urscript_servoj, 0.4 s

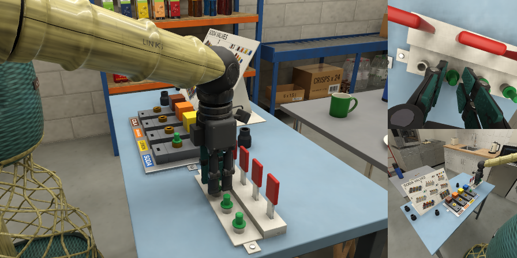R joints 149 68 18 113 -78 -69 28, 617 -505 45, 1 0 -100, 4 -100 1, 28. Torso joints 592. Base. Camera 445 -998 405, 23 88 -42, 96 -27 -4
servoj([2.6018, 1.1832, 0.3117, 1.9720, -1.3608, -1.2079, 0.4842])
rq_move(191)
set_torso([0.592])
set_base([0.000, 0.000, 0.0000])

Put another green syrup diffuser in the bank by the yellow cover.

servoj([2.6050, 1.1850, 0.3098, 1.9730, -1.3610, -1.2091, 0.4837])
rq_move(255)
set_base([0.000, 0.000, -0.0001])
